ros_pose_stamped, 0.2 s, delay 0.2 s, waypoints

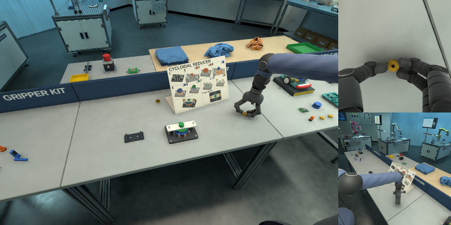R 750 -672 12, 1 1 -100, -55 -84 -1, 19, tips 0 -26 159, 15 15 161, -15 15 161. Base. Head -13 44. Camera 136 -28 753, 70 -16 -70, -23 -97 0
pose: {position: {x: 0.7503, y: -0.6721, z: 0.0120}, orientation: {x: -0.958, y: 0.285, z: -0.003, w: 0.004}}
gripper: {position: 0.0188}
thumb: {thumb_x: 0.0000, thumb_y: -0.0263, thumb_z: 0.1586}
index: {index_x: 0.0152, index_y: 0.0154, index_z: 0.1606}
middle: {middle_x: -0.0152, middle_y: 0.0146, middle_z: 0.1605}
base: {forward: 0.0000, left: 0.0000, turn_left: 0.000}
head: {pan: -0.228, tilt: 0.769}

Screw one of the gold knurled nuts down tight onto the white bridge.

pose: {position: {x: 0.7503, y: -0.6720, z: 0.0332}, orientation: {x: -0.958, y: 0.285, z: -0.003, w: 0.004}}
gripper: {position: 0.0040}
thumb: {thumb_x: 0.0000, thumb_y: -0.0187, thumb_z: 0.1559}
index: {index_x: 0.0152, index_y: 0.0086, index_z: 0.1576}
middle: {middle_x: -0.0152, middle_y: 0.0086, middle_z: 0.1575}
base: {forward: -0.0001, left: -0.0001, turn_left: -0.001}
